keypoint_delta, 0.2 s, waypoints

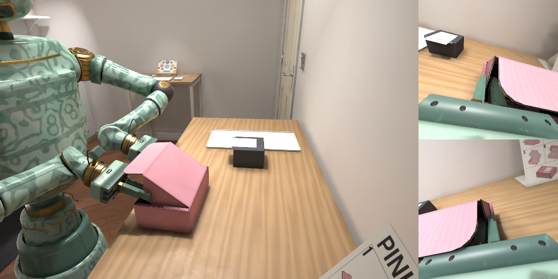R -164 376 530, 93 31 -19, -21 2 -98, 3. L -130 380 716, 93 32 -19, -19 -3 -98, 12. Base. Camera 474, -1 40 92, 100 3 0

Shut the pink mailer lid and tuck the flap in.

R502500500496507498498507506 L502498499499506506497506497 B500500500
